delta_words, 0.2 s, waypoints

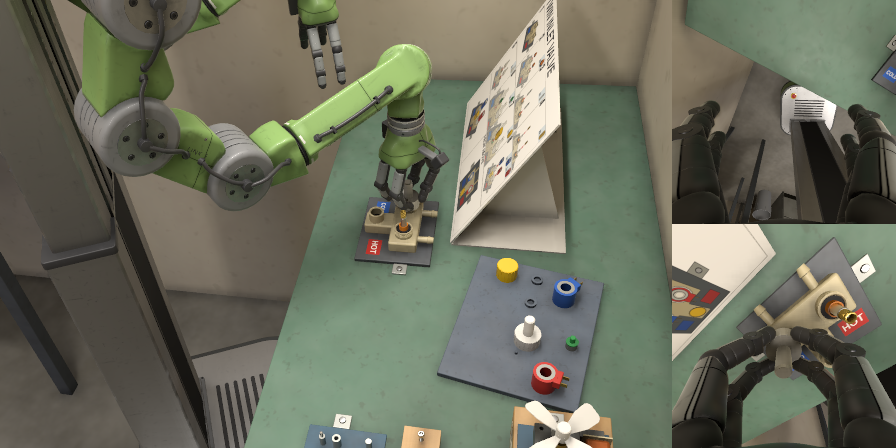R 52 849 952, 0 100 0, -77 0 -64, 14, tips 19 -15 146, 18 15 146, -18 15 146, -18 -15 146. L -90 718 1208, 0 100 0, 25 0 -97, 126, tips 18 74 147, 18 -74 147, -18 -74 147, -18 74 147. Base. Camera 908, -6 69 72, 100 9 0

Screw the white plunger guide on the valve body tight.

R right 1 cw 29 close 14t499515493i500476488m500478490r500523489 L right 0 tipaway 0
